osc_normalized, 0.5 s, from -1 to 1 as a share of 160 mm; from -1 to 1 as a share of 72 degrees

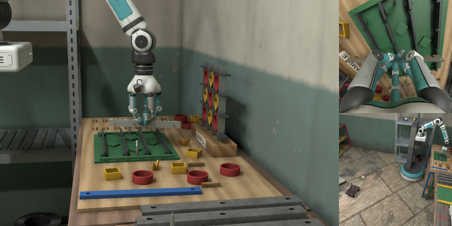R 554 -177 102, 1 -2 -100, -30 95 -2, 5, tips 0 -14 145, 12 -5 145, 6 10 145, -3 4 141, -12 -3 144. Base. Camera 400 -1490 414, 17 96 -21, 98 -17 1

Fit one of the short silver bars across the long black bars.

[-0.186, -0.456, -0.131, -0.003, 0.005, 0.228, 1.00, -0.006, 0.000, 0.000, 0.000, 0.007, 0.000, 0.007, -0.001, 0.002, 0.006, -0.007, -0.001, 0.000, -0.007, 0.000, 0.000, 0.000, 0.000]
